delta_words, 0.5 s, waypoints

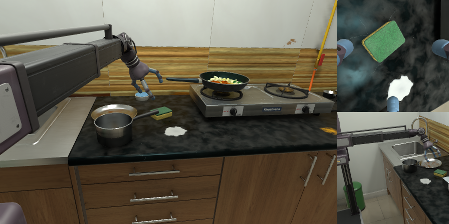R -71 309 935, 44 83 33, 85 -28 -44, 107, tips 0 -62 147, 53 31 147, -53 31 147. Camera 462, 1 41 91, 100 -3 0

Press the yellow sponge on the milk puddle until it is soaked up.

R down 112 tipaway 1 tipright 1 open 1t500500500i500500500m500500500
